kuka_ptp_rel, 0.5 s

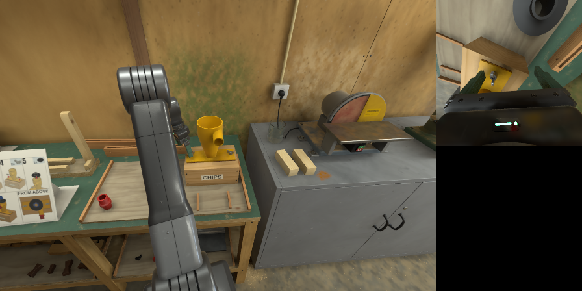R joints -2 50 66 -10 66 78, 659 -79 155, -3 -16 -99, 95 30 -7, 110. Torso joints 494. Base. Camera -84 -25 729, 76 -23 -61, -29 -96 0

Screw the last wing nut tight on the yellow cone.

PTP_REL {A1 -1.59, A2 2.35, A3 -4.64, A4 0.31, A5 2.59, A6 1.00}
